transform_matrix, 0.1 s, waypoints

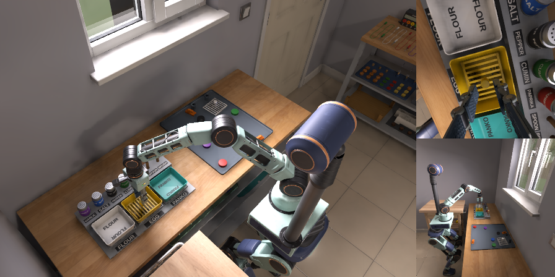R 501 403 99, 0 0 -100, 100 -5 0, 34. Base. Camera -187 792 1364, 42 -50 -76, -74 -67 4
matrix: 0.046 0.999 0.005 0.501 0.999 -0.046 0.002 0.403 0.002 0.005 -1.000 0.099; gripper: 0.034
base: 0.000 0.000 0.000

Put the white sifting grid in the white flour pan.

matrix: 0.209 0.978 0.008 0.532 0.977 -0.209 0.043 0.285 0.044 -0.001 -0.999 0.141
